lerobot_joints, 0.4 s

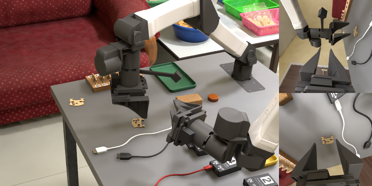R joints 16 52 47 81 91 30, 477 -157 48, 1 -1 -100, 24 97 -1, 62. L joints 21 32 126 -76 46 84, 448 -7 143, 42 -90 10, 22 0 -98, 28. Camera 890 871 797, -31 -79 -53, -94 35 2
{"right_j1.pos": 16.3, "right_j2.pos": 51.6, "right_j3.pos": 46.8, "right_j4.pos": 81.4, "right_j5.pos": 90.5, "right_j6.pos": 30.0, "right_grip.pos": 83, "left_j1.pos": 20.7, "left_j2.pos": 31.6, "left_j3.pos": 126.3, "left_j4.pos": -75.5, "left_j5.pos": 46.2, "left_j6.pos": 84.0, "left_grip.pos": 38}

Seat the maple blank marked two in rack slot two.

{"right_j1.pos": 15.9, "right_j2.pos": 51.3, "right_j3.pos": 48.3, "right_j4.pos": 80.0, "right_j5.pos": 90.5, "right_j6.pos": 36.3, "right_grip.pos": 83, "left_j1.pos": 20.7, "left_j2.pos": 31.6, "left_j3.pos": 126.3, "left_j4.pos": -75.5, "left_j5.pos": 46.2, "left_j6.pos": 84.0, "left_grip.pos": 38}
